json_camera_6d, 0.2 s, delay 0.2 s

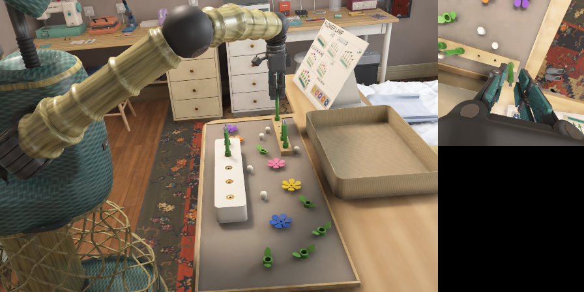R 204 -189 1399, 9 87 48, 0 -49 87, 25. Base. Camera 673, -9 -87 -49
{"arm": {"position": [0.204, -0.189, 1.399], "rotation": [-0.996, 0.083, 0.044, -0.002, -0.487, 0.874], "gripper": 0.025}, "base": [0.000, 0.000, 0.000]}

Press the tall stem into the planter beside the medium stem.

{"arm": {"position": [0.205, -0.174, 1.408], "rotation": [-0.996, 0.082, 0.044, -0.002, -0.487, 0.874], "gripper": 0.025}, "base": [0.000, 0.000, 0.000]}
